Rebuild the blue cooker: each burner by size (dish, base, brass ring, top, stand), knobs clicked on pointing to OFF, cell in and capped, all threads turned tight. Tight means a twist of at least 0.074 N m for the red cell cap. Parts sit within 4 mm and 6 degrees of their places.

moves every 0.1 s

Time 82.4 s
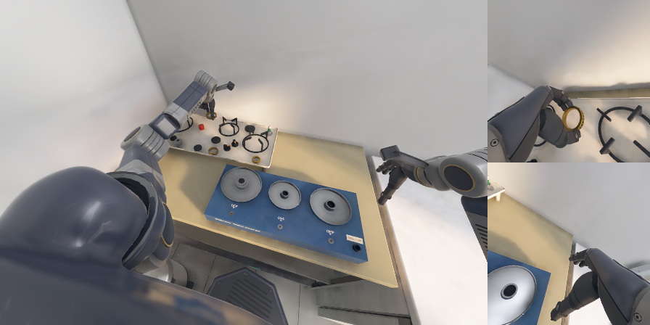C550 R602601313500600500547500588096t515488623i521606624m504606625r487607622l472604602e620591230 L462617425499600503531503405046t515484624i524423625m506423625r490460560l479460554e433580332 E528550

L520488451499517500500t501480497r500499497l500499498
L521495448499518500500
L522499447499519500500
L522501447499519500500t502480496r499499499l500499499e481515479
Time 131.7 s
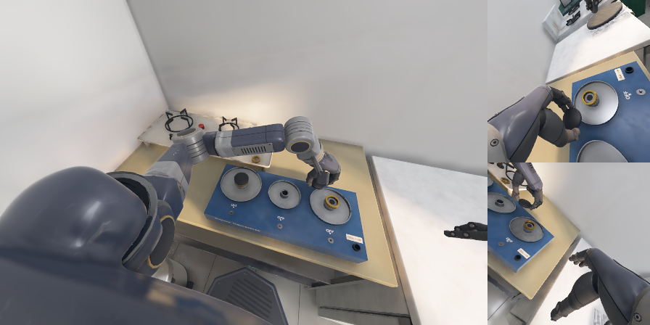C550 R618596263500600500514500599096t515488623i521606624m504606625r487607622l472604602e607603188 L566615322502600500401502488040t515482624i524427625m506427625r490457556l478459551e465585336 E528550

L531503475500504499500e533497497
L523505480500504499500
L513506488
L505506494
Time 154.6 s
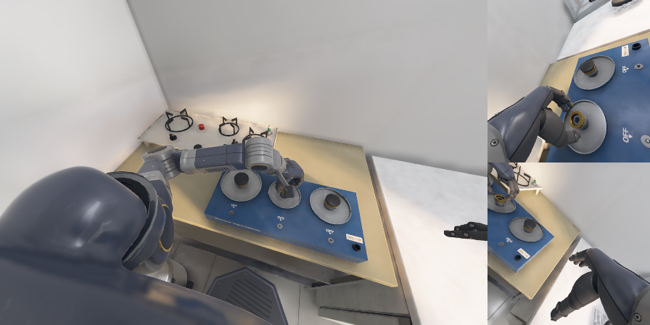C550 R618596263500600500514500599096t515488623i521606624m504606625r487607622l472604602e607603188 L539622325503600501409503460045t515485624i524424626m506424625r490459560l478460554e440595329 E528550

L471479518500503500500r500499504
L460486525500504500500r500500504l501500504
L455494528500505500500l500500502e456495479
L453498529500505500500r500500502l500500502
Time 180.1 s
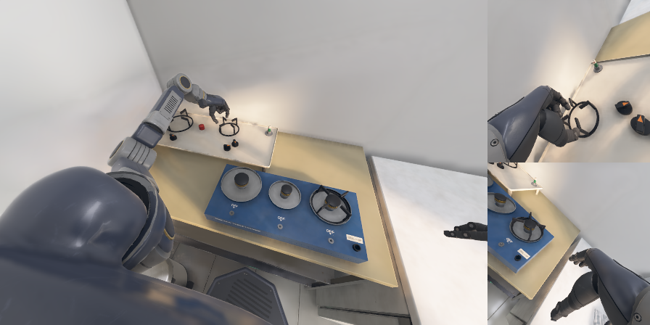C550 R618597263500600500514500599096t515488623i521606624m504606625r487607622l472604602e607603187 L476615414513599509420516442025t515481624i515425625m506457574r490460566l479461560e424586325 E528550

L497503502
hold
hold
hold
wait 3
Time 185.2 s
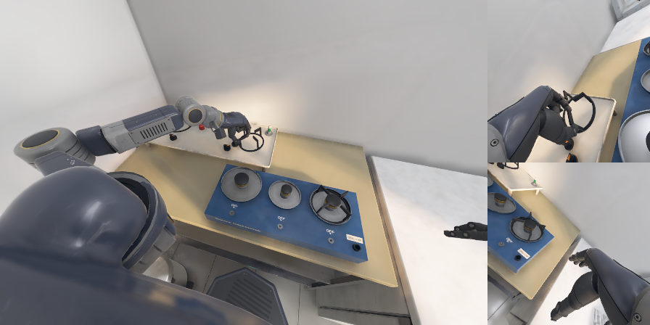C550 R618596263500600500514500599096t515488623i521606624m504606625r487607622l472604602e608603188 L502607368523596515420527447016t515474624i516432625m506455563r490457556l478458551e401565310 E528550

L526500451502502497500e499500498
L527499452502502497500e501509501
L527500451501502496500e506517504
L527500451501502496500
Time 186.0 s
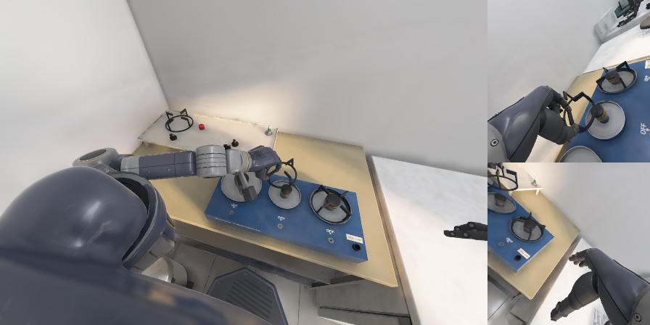C550 R618596263500600500514500599096t515488623i521606624m504606625r487607622l472604602e608603188 L524608328532593519420537453016t516474624i516432625m506455563r490457556l478458551e410585315 E528550

L518516467501501497500e523535501
L511521478
L505519489
L500513496
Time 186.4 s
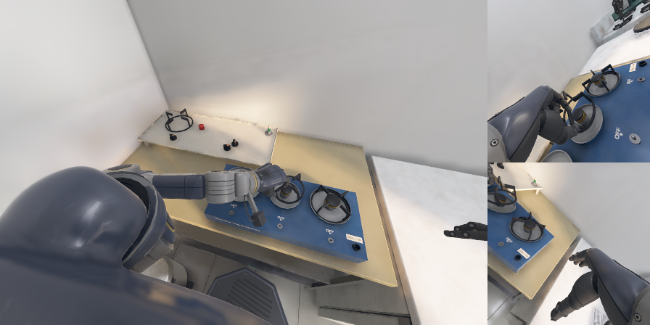C550 R618597263500600500514500599096t515488623i521606624m504606625r487607622l472604602e607603188 L530617318534592519420539454016t516474624i516432625m506455563r490457556l478458551e416598313 E528550

L499506499501501500500
L499502500
hold
hold
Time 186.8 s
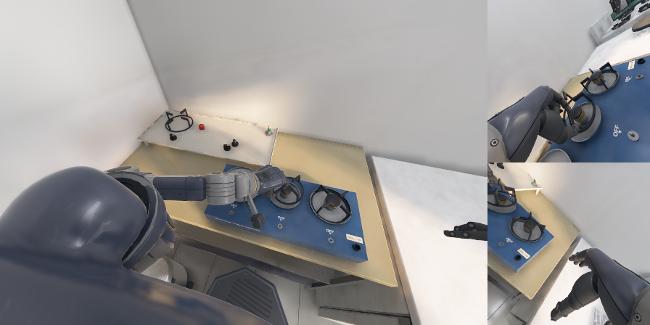C550 R618597263500600500514500599096t515488623i521606624m504606625r487607622l472604602e608603188 L530618318534592519420539455016t516474624i516432625m506455563r490457556l478458551e416598312 E528550

hold
hold
hold
L498499499
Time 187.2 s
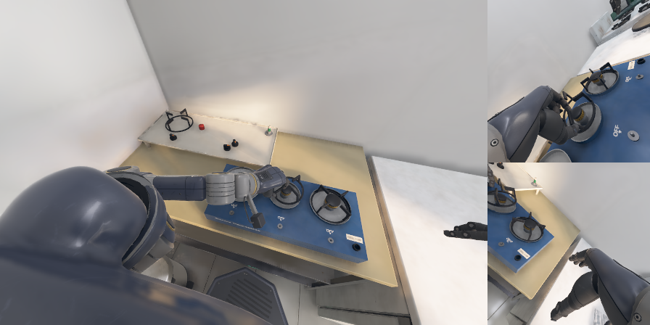C550 R618597263500600500514500599096t515488623i521606624m504606625r487607622l472604602e608603188 L530618318534592519420539455016t516474624i516432625m506455563r490457556l478458551e416598312 E528550

hold
Lt500483495
hold
hold
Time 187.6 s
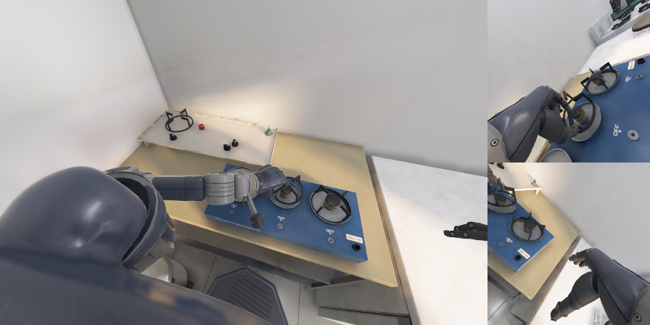C550 R618597263500600500514500599096t515488623i521606624m504606625r487607622l472604602e608603188 L530618318534592519420539455016t515474624i516432625m506455563r490457556l478458551e415598312 E528550

L499502500500501499500
L498505501501502499500
L498508501
L498510500500501500500
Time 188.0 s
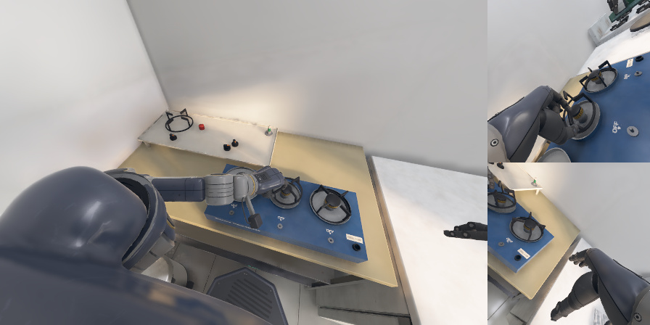C550 R618597263500600500514500599096t515488623i521606624m504606625r487607622l472604602e608603188 L530621319535592519419540457016t515474624i516432625m506455563r490457556l478458551e414598310 E528550

L498509498
L497506498500500500500
L498502499499500502500
L499500499497500505500
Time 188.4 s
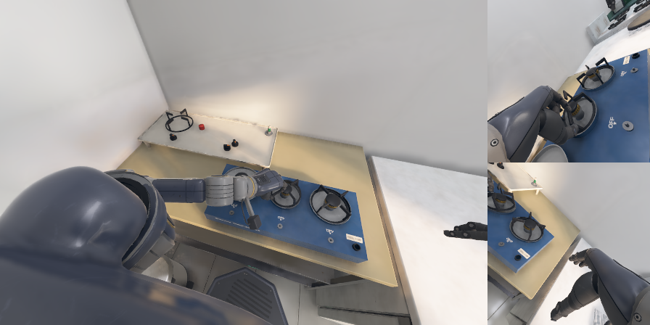C550 R618596263500600500514500599096t515488623i521606624m504606625r487607622l472604602e608603188 L529623318533593517418537456016t515474624i516432625m506455563r490457556l478458551e413598309 E528550

L502500502495500509500
L505500503494500512500
L506499503494500512500
L505498502495500510500
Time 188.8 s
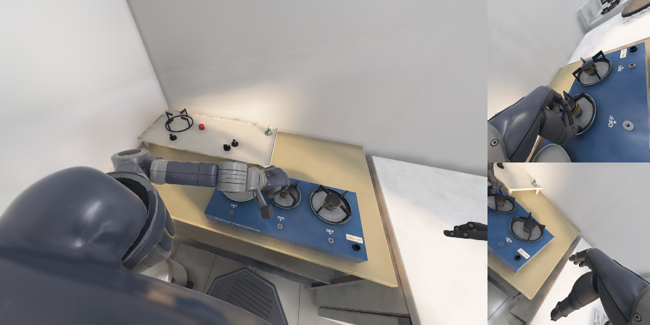C550 R618597263500600500514500599096t515488623i521606624m504606625r487607622l472604602e607603188 L531623319517598509413519454016t515474624i516432625m506455563r490457556l478458551e423592322 E528550

L503498501497500506500
hold
hold
hold
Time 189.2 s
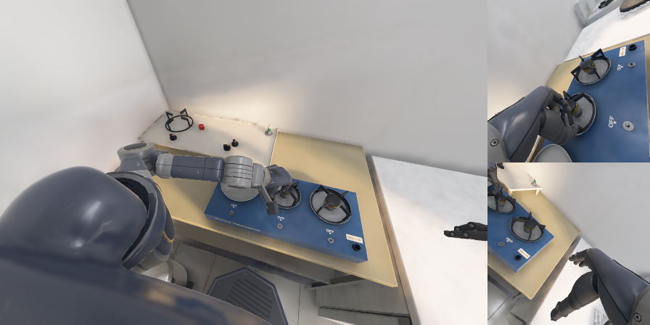C550 R618596263500600500514500599096t515488623i521606624m504606625r487607622l472604602e607603188 L532623319513599507413515454016t515474624i516432625m506455563r490457556l478458551e427589326 E528550

L499499499t501487497i501513496
L499498499t500496499i500505499
Lt500501500i500499500
L499497500t500502500i501498500
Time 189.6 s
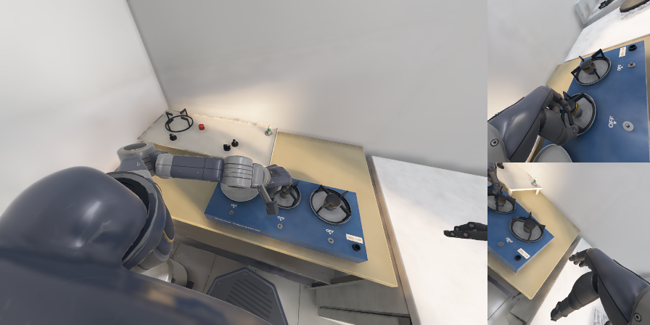C550 R618597263500600500514500599096t515488623i521606624m504606625r487607622l472604602e607603188 L531623319513599507413515454018t515476624i515430625m506455563r490457556l478458551e427589326 E528550

Lt500503500i501497500
L499497499
L499491499
L497484501t500504500i499496500m500501503r500502502l500501502
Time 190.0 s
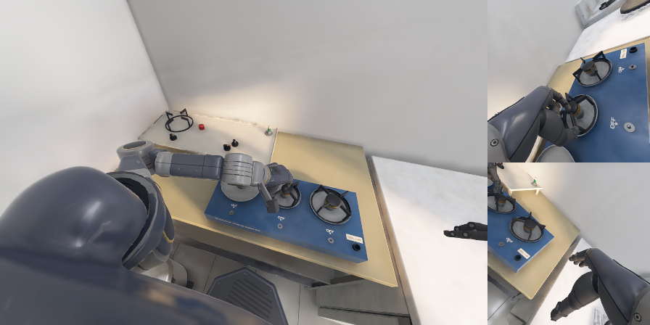C550 R618597263500600500514500599096t515488623i521606624m504606625r487607622l472604602e607603188 L531620320513599507413515454022t515478624i516428625m506455563r490457556l478458551e427588326 E528550

L487480510500498500500t500509500i499492500m500501507r500501504l500501503
L474480520500496500500m500502508r500502507l501502505e471483489
L464487528500495500500i500495500m500500506l501501503e459483478
L458494532500494500500m500500504r500500504l501502504e456489468
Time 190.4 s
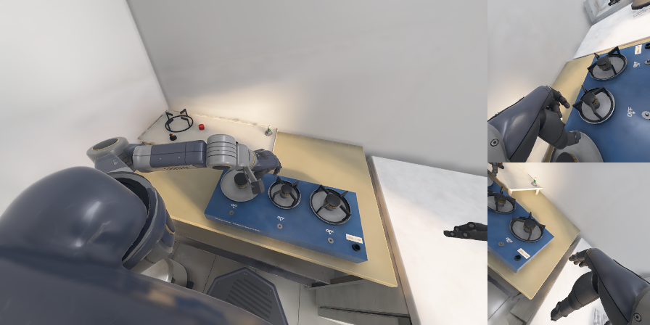C550 R618597263500600500514500599096t515488623i521606624m504606625r487607622l472604602e607603188 L522613328513599508415515449033t515486624i515420625m506457571r490459562l478460556e416582322 E528550

L457499533500494500500i500499500m500500503r500500502e460493464
L458500534500494500500m500500502r500500502l501501503e465494464
L458500534500494500500l500500502e472493466
L458500534500494500500r500500502e476493468
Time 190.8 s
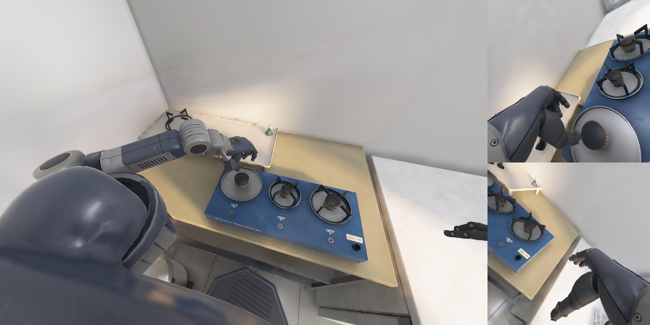C550 R618596263500600500514500599096t515488623i521606624m504606625r487607622l472604602e608603188 L501613345512599509421515441034t514487624i515419625m506457574r490459565l479461559e400579306 E528550

L458500533500493500500r500501501e483494473
L459500533500493500500r500501501e486495477
L458500534500494500500
L458499534501494500500
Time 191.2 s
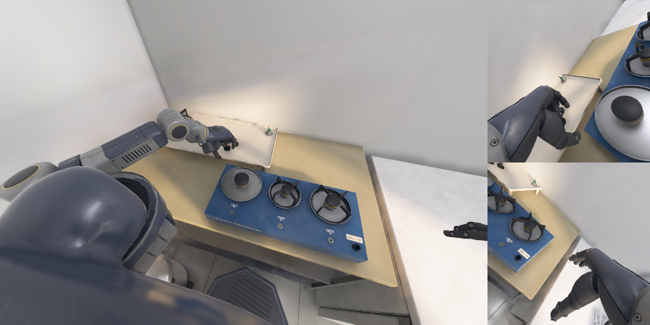C550 R618597263500600500514500599096t515488623i521606624m504606625r487607622l472604602e608603188 L483613360512599510427515433034t514487624i515419625m506457574r490460566l478461559e394577295 E528550

L458500533501494500500
L459500533500494500500e497498494
L459500533500494501500
L458499533500494501500
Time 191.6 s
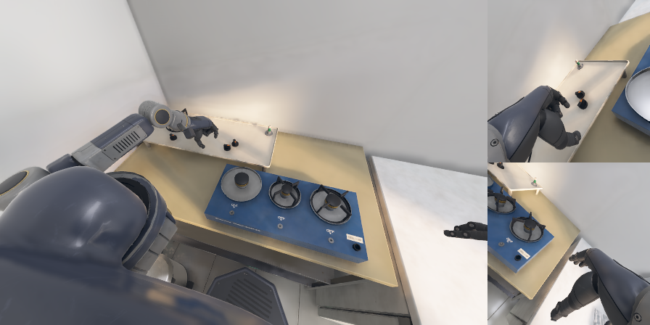C550 R618596263500600500514500599096t515488623i521606624m504606625r487607622l472604602e608603188 L464613376510599511433515427034t514487624i515419625m506457574r490460566l478461559e392577292 E528550

L458499533500494500500e502501504
L459500533501494500500e502499506
L459500533501494500500e503499508
L459499533500493500500e505499512
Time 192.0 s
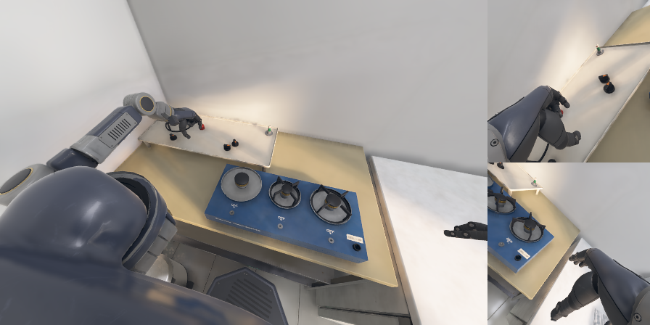C550 R618596263500600500514500599096t515488623i521606624m504606625r487607622l472604602e608603188 L446613391510599512441516421034t514487624i515419625m506457574r490460566l478461559e394577294 E528550

L459499534500493500500e506498514
L459500534501494501500e508497518
L458500533501494501500e509496520
L458499533500494500500e512495523
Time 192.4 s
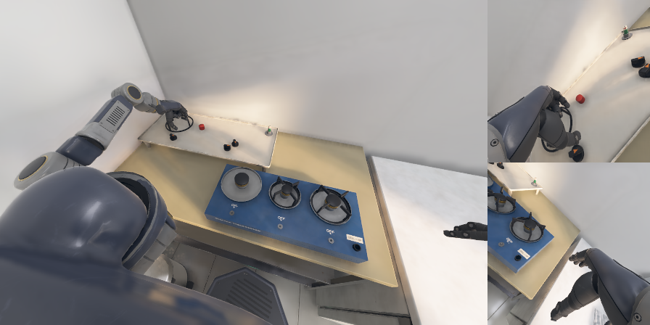C550 R618596263500600500514500599096t515488623i521606624m504606625r487607622l472604602e608603188 L428614406508599513448515416034t514487624i515419625m506457574r490460566l478461559e397576302 E528550

L459499532500494500500e515494527
L461499531501494501500e517492527
L466501527501494501500
L473502521501495501500
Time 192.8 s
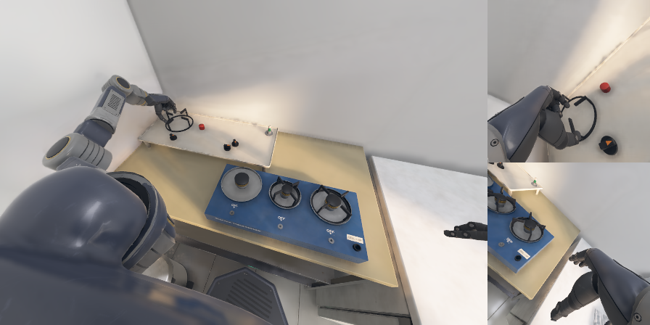C550 R618596263500600500514500599096t515488623i521606624m504606625r487607622l472604602e608603188 L412614419507599513455515412034t514487624i515419625m506457574r490460566l478461559e405573313 E528550

L482504513
L490505506500498500500
L496503502
hold
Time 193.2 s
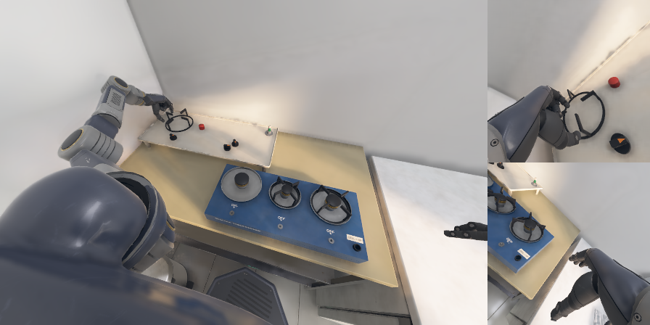C550 R618596263500600500514500599096t515488623i521606624m504606625r487607622l472604602e608603188 L408616423507599514457515411034t514487624i515419625m506457574r490460566l478461559e409571319 E528550

hold
hold
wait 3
L500499498
hold
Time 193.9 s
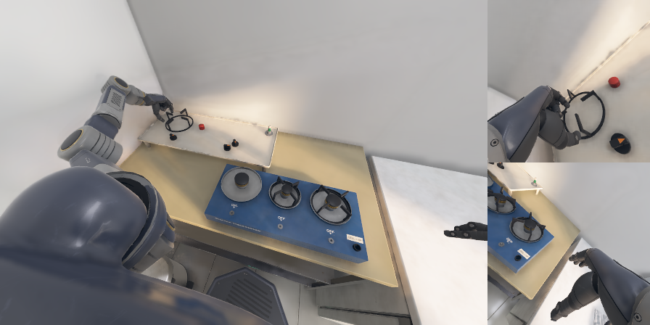C550 R618596263500600500514500599096t515488623i521606624m504606625r487607622l472604602e608603188 L408616422507599514457515411034t514487624i515419625m506457574r490460566l478461559e409572319 E528550

hold
hold
L501504498
L501510498
L501515499501499500500
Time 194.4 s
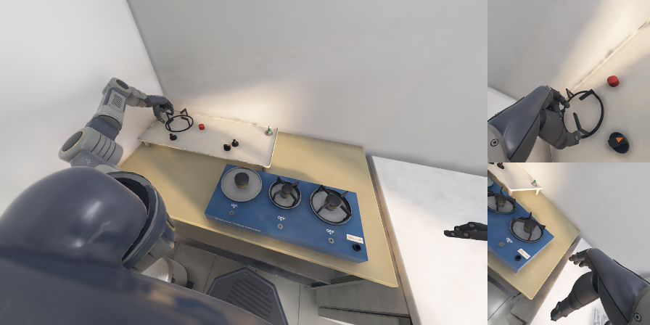C550 R618596263500600500514500599096t515488623i521606624m504606625r487607622l472604602e608603188 L408618422507599514457515411034t514487624i515419625m506457574r490460566l478461559e409573319 E528550

L501517499t500495500i500504500
L500513499i500505500
L500507499i500505500
L501503499t500496500i500505500
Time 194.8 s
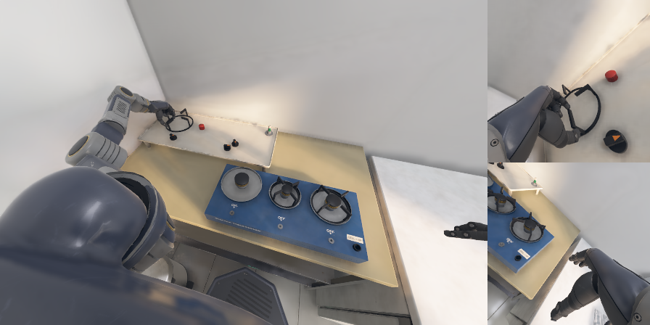C550 R618596263500600500514500599096t515488623i521606624m504606625r487607622l472604602e608603188 L408624422507599514458516411028t515483624i515423625m506457574r490460566l478461559e410576318 E528550

L500501498i500499500
L500500498t500499500i500502500
Lt501492499i501510499m500500498r500500498l501500499
Lt501486498i502518497m500500497r500500497l501500497
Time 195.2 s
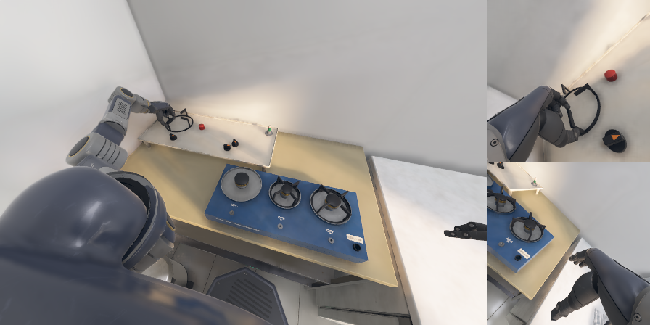C550 R618596263500600500514500599096t515488623i521606624m504606625r487607622l472604602e608603188 L408625422507599515458516411026t515481624i515424625m506457574r490460566l479461559e410576319 E528550

Lt501483497i502519496m500500497
L500499499t501481496i502520495m500500497r500500497l501500497
L500495499m500500497r500500497l501499497
L500488498t502481496m500500497
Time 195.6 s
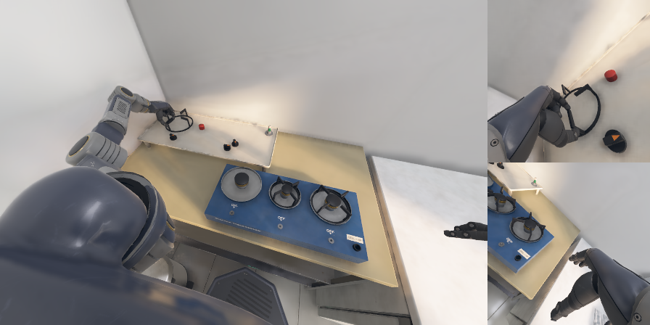C550 R618596263500600500514500599096t515488623i521606624m504606625r487607622l472604602e608603187 L409624422507599514458515411025t514481624i515426625m506456569r490460561l479460555e410576318 E528550

L501476497500501500500i503519496m500500497r500500497l500500498
L504467495501503500500m500500497l500500498e492483497
L513464488501509500500m500500497r500499497l500500498e491487493
L520468481501514499500e491494491
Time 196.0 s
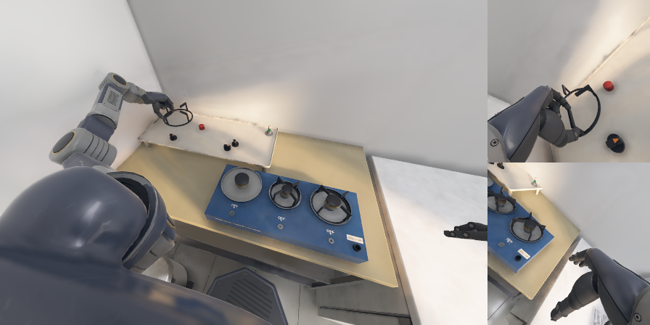C550 R618596263500600500514500599096t515488623i521606624m504606625r487607622l472604602e608603187 L412611419508599514450516415025t515481624i516426625m506456565r490460558l479460553e407571316 E528550

L524478478502517499500m500499498l500499499e491499492
L524489477502519499500m500499498r499499499l500499499e493501492
L524495477501519498500
L524498477501518498500
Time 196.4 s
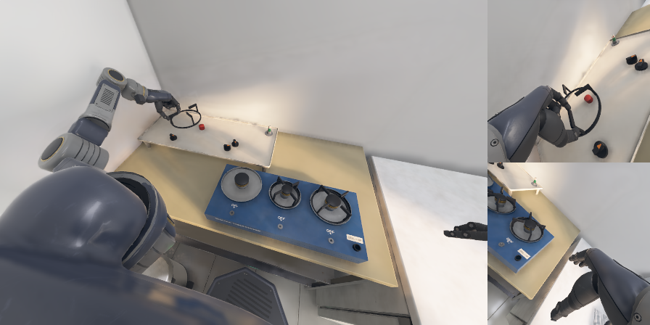C550 R618596263500600500514500599096t515488623i521606624m504606625r487607622l472604602e608603188 L423607410513598513428518433025t515481624i516426625m506455563r490459557l479459552e404572312 E528550

L524499477501518498500r500499499l500499499
L525498477501519498500
L525498478501519498500
L524498478500518498500e501501500
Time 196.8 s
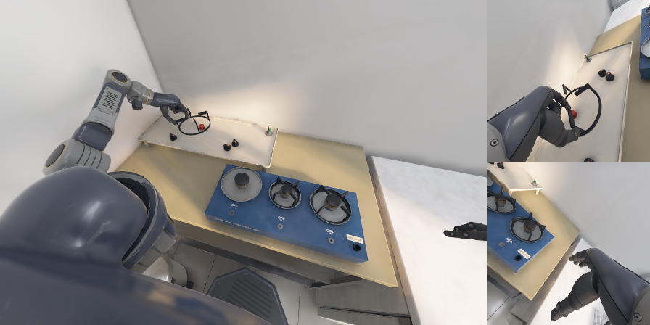C550 R618596263500600500514500599096t515488623i521606624m504606625r487607622l472604602e608603188 L434607400518598510413521456025t515481624i516426625m506455563r490458556l478458551e403575311 E528550

L525499477500518498500
L524499477500518498500
L524499478500519498500
L525498478500519498500
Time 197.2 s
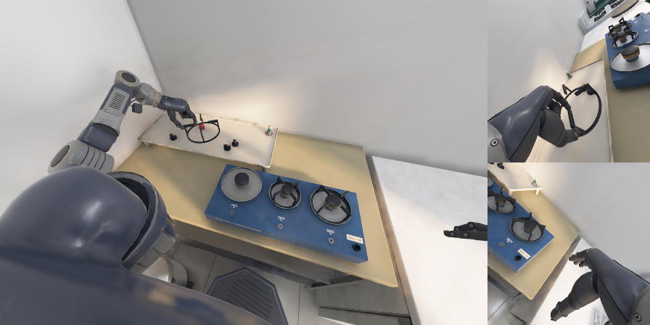C550 R618596263500600500514500599096t515488623i521606624m504606625r487607622l472604602e608603188 L445607390522597504404523482025t515481624i516426625m506455563r490458556l478458551e404577312 E528550

L525498478500518498500
L524499478500518498500e505502505
L524499478500518498500e505500506
L524498478500518498500e507502507
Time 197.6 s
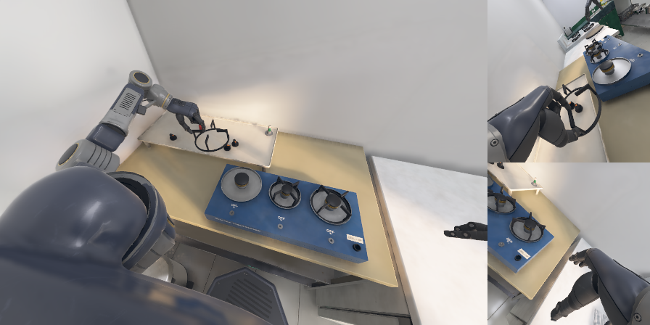C550 R618596263500600500514500599096t515488623i521606624m504606625r487607622l472604602e608603188 L455607381525597498403525509025t515481624i516426625m506455563r490458556l478458551e406578314 E528550

L524499478499518498500e509503508
L525499478499519498500e510503509
L525499478499519498500e511503510
L525498478499518498500e511502510
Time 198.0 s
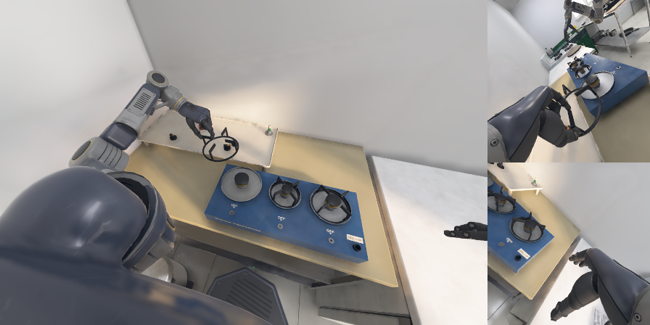C550 R618596263500600500514500599096t515488623i521606624m504606625r487607622l472604602e608603188 L465607372525596491409527532025t515481624i516426625m506455563r490458556l478458551e410579317 E528550

L524498478499518498500e511501509
L524499478499518498500e513502511
L525499478499518498500e513500511
L525499478499518498500e512494512
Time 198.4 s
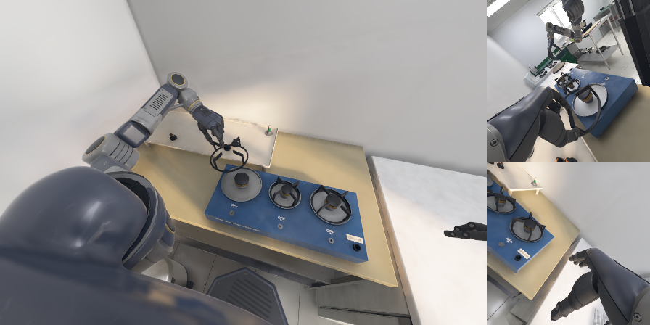C550 R618596263500600500514500599096t515488623i521606624m504606625r487607622l472604602e608603187 L477607362523596482424529558025t515481624i516426625m506455563r490458556l478458551e415580322 E528550

L524500478499518498500e513493513
L524501478498519499500e515492513
L524504479498518499500e517490515
L523508480499517499500e518498512
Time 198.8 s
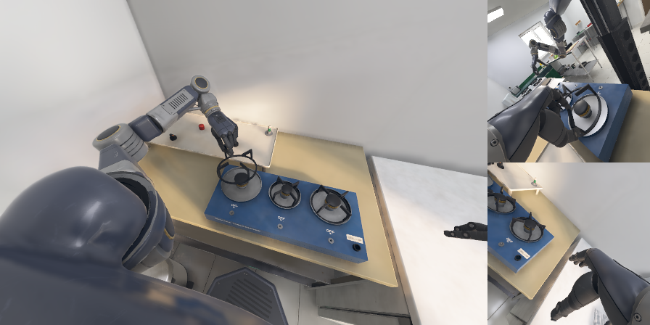C550 R618596263500600500514500599096t515488623i521606624m504606625r487607622l472604602e608603188 L488609352518595474444532576025t515481624i516426625m506455563r490458556l478458551e421576327 E528550

L519515483499513499500e517506509
L513520487499510499500e514510505
L506518493499505499500e510509503
L501512498e505506501
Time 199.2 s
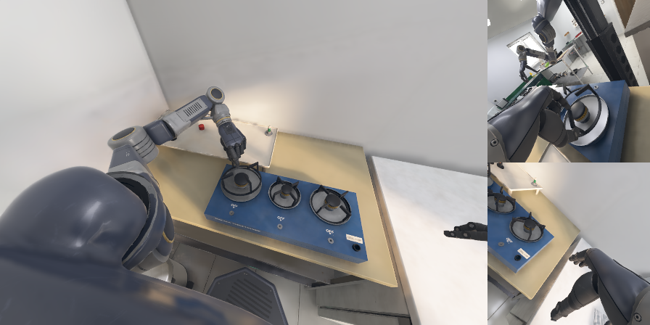C550 R618597263500600500514500599096t515488623i521606624m504606625r487607622l472604602e607603187 L493617348516594471454533582025t515481624i516426625m506455563r490458556l478458551e426579329 E528550

L500506499e503504501
Le502501501
hold
hold
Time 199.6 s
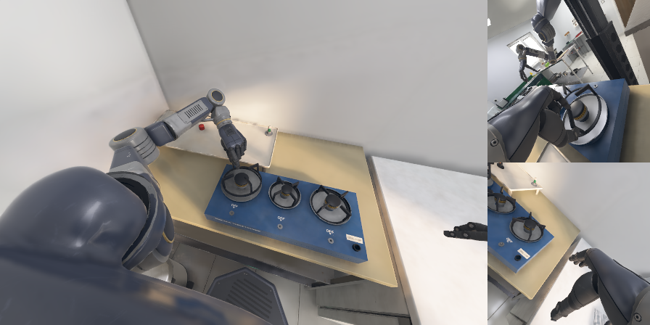C550 R618597263500600500514500599096t515488623i521606624m504606625r487607622l472604602e607603187 L493618348516594471454533582025t515481624i516426625m506455563r490458556l478458551e427580329 E528550

hold
hold
Lt503481496r500499499
hold
L498499499
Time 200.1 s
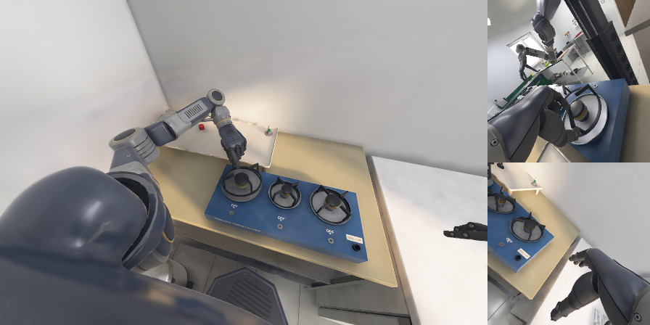C550 R618597263500600500514500599096t515488623i521606624m504606625r487607622l472604602e607603187 L493618348516594471453533582025t516481624i516426625m506455563r490457556l478458551e427580329 E528550

hold
hold
hold
L500501499498501499500
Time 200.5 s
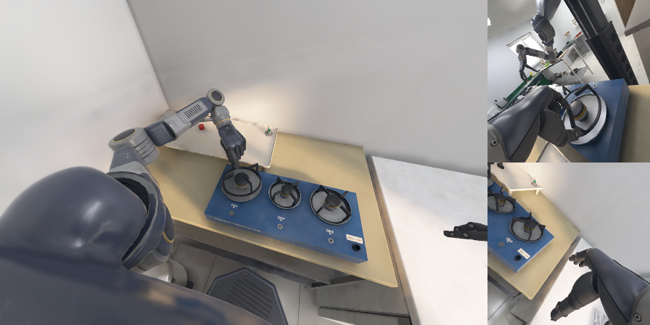C550 R618597263500600500514500599096t515488623i521606624m504606625r487607622l472604602e607603187 L493618348516594471453533582025t516481624i516426625m506455563r490457556l478458551e426580329 E528550

L499505500498502498500
L499508500
L499510500499501500500
L499508500
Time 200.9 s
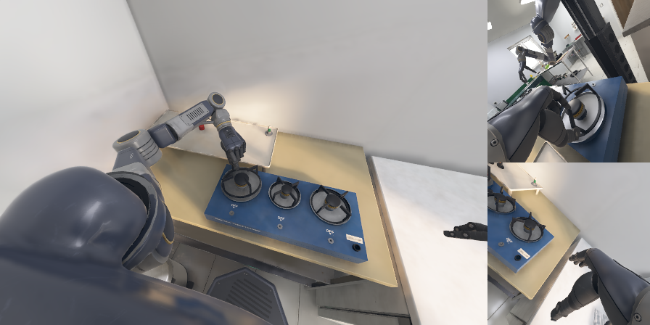C550 R618597263500600500514500599096t515488623i521606624m504606625r487607622l472604602e607603187 L493621348517594469456535582025t516481624i516426625m506455563r490457556l478458551e428582329 E528550

L499505500500500500500
L498502501502500501500e499495501
L498500500504500502500e496489502
L500500498507500503500e493486501
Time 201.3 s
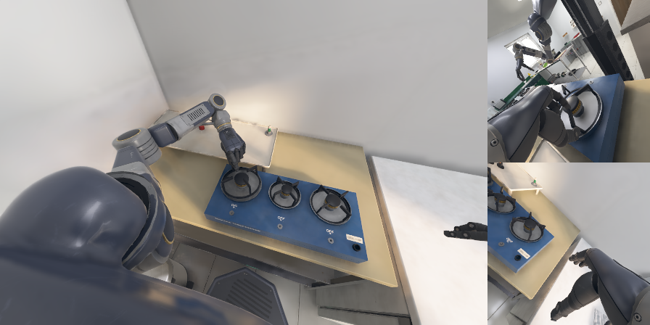C550 R618596263500600500514500599096t515488623i521606624m504606625r487607622l472604602e607603188 L492623349515595472455532584025t516481624i516426626m506455563r490457556l478458551e427580330 E528550

L502500495509500504500t500481496
L502500494508500504500
L502499494506500503500
L501499496504499502500
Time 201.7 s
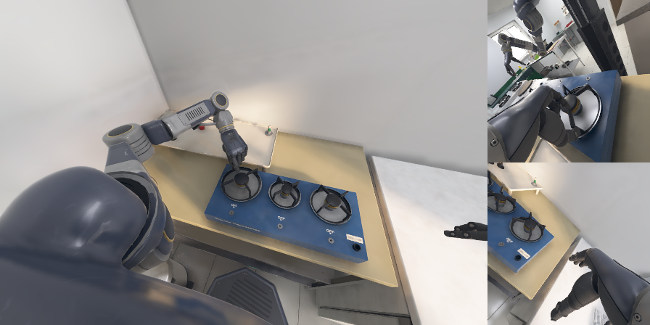C550 R618596263500600500514500599096t515488623i521606624m504606625r487607622l472604602e608603188 L493623347509598483454519587025t515481624i516426626m506455563r490457556l478458551e424577329 E528550

hold
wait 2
Lt501490498i501510498
Lt501500500i500501500
L499498499t500502500i500498500
